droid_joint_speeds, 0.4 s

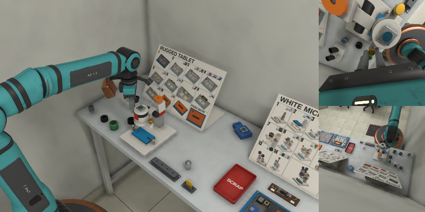R joints -10 -11 113 0 77 -130, 541 92 175, 0 0 -100, -65 -76 0, 19. Base. Camera 28 -745 934, 49 61 -62, 77 -64 -3

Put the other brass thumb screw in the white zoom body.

[0.00, 0.00, 0.01, 0.00, -0.01, 0.00, 0.85, 0.000, 0.000, 0.000]
